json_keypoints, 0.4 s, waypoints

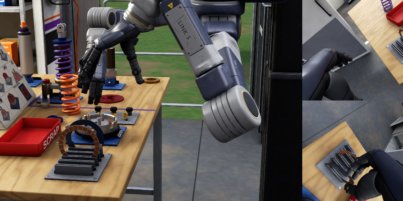R 440 43 182, 24 -19 -95, -17 96 -24, 14, tips 15 32 125, 23 61 125, 6 61 125, -10 40 66, -21 39 60. L 305 369 328, 0 0 -100, -100 0 0, 96, tips 15 12 123, 21 -106 124, 4 -106 125, -13 -107 122, -28 -104 102. Base. Camera 61 1433 603, 14 -95 -29, -99 -15 -1
{"right": {"points": [411.3, 65.7, 296.1, 443.0, 26.4, 185.9, 437.3, 59.1, 177.9], "thumb": [15.0, 32.4, 124.6], "index": [23.5, 61.5, 125.2], "middle": [6.0, 61.4, 124.9], "ring": [-9.7, 40.1, 66.0], "little": [-21.5, 38.9, 59.6]}, "left": {"points": [305.1, 369.5, 447.9, 246.8, 369.2, 328.1, 362.8, 369.2, 327.8], "thumb": [15.0, 12.0, 123.1], "index": [21.1, -105.7, 124.2], "middle": [4.0, -106.2, 125.3], "ring": [-12.5, -106.9, 121.5], "little": [-28.1, -104.4, 102.2]}, "base": [0.0, 0.0, 0.000]}

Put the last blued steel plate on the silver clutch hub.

{"right": {"points": [433.4, 72.1, 282.8, 451.2, 50.9, 164.9, 450.1, 84.9, 163.5], "thumb": [15.2, 31.8, 124.6], "middle": [6.0, 61.5, 124.9], "ring": [-9.8, 40.1, 65.7], "little": [-21.1, 39.4, 59.3]}, "left": {"points": [305.0, 369.5, 448.1, 246.8, 369.3, 328.2, 362.8, 369.3, 328.0]}}
